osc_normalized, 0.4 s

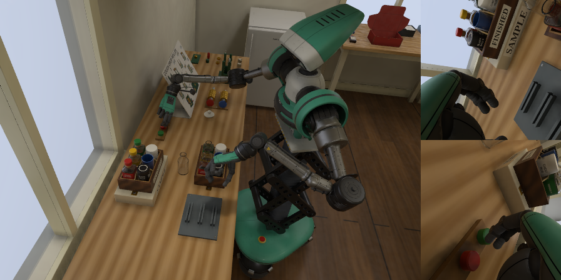R 626 -202 65, 40 -3 -92, 6 100 -1, 54, tips 15 13 124, 24 81 125, 6 81 126, -10 40 66, -22 40 59. L 421 338 193, 23 41 -88, -87 50 0, 38, tips 15 -20 124, 23 -73 125, 6 -73 125, -10 -40 66, -22 -39 59. Base. Camera 577 1094 1061, -11 -75 -66, -99 11 5

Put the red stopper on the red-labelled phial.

[0.004, 0.002, -0.052, 0.000, 0.000, 0.000, 0.08, 0.000, 0.039, 0.000, 0.001, -0.029, 0.000, -0.002, -0.032, 0.000, 0.000, 0.000, 0.000, 0.000, 0.000, 0.000, 0.000, 0.000, 0.000, 0.000, 0.000, 0.000, 0.21, 0.000, 0.000, 0.000, 0.000, 0.000, 0.000, 0.000, 0.000, 0.000, 0.000, 0.000, 0.000, 0.000, 0.000, 0.000, 0.000, 0.000, 0.000]
